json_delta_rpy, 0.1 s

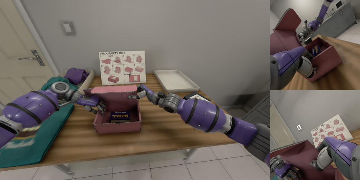R 584 -33 150, 13 93 -33, 97 -6 23, 4, tips 15 30 123, 21 48 125, 4 49 124, -12 51 120. L 555 143 51, -1 -28 -96, 7 96 -28, 3, tips 14 -40 123, 21 -58 126, 4 -58 127, -13 -59 122. Base. Camera 190 -12 463, 80 -11 -59, -13 -99 0

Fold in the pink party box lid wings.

{"right": {"grip": 0.05, "thumb": {"thumb_x": -1.1, "thumb_y": -1.3, "thumb_z": 0.1}, "middle": {"middle_x": -0.5, "middle_y": 1.2, "middle_z": 0.1}}, "left": {"grip": 0.00}}
